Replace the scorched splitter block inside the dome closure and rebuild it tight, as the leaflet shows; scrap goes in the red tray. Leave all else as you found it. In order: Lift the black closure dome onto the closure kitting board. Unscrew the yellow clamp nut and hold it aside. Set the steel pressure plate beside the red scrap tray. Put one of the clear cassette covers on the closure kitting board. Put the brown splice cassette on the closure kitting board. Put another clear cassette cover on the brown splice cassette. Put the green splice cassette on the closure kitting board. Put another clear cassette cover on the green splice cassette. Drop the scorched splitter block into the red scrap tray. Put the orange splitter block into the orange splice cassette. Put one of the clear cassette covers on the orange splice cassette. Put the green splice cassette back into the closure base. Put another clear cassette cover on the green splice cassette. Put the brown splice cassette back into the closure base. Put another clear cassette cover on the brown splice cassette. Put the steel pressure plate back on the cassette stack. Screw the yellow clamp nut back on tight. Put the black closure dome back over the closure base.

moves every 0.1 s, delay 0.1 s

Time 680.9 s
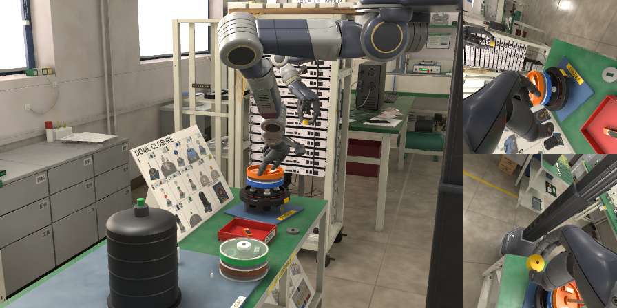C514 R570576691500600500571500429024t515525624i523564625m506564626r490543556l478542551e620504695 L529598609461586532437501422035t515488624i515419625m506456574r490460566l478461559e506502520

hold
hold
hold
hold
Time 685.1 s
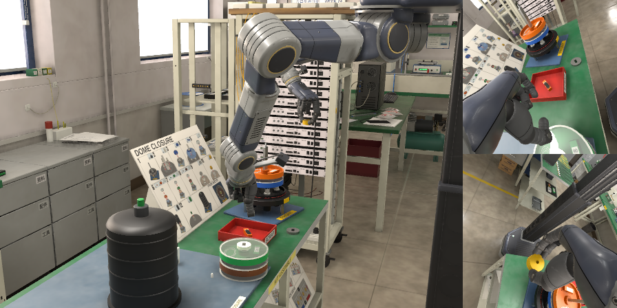C514 R570576691500600500571500429024t515525624i524564625m506564625r490543556l478542551e620504695 L513614556516598510506509401024t516481608i517427607m506457573r490459565l479461558e519504483

L490514465498488488500e512512486
L491515467497488488500i500499500e510516490
L493517477497490489500e505517497
L496518487498492491500e502520502
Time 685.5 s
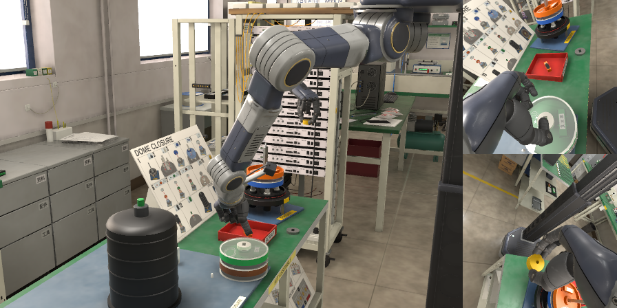C514 R570576691500600500571500429024t515525624i524564625m506564625r490543556l478542551e619504695 L510621543532594510524503403027t516482606i516424608m506457574r490459566l479461559e524511478

L499512495499495495500
hold
hold
hold
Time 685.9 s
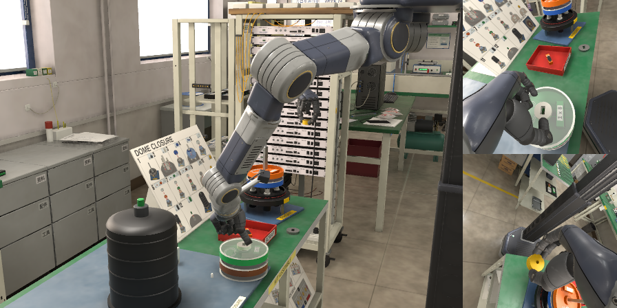C514 R570576691500600500571500429024t515525624i524564625m506564625r490543556l478542551e619504695 L509624541536593511529500404027t516482606i516424608m506457574r490459566l479461559e524514478

hold
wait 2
L501500501
hold
L501499500
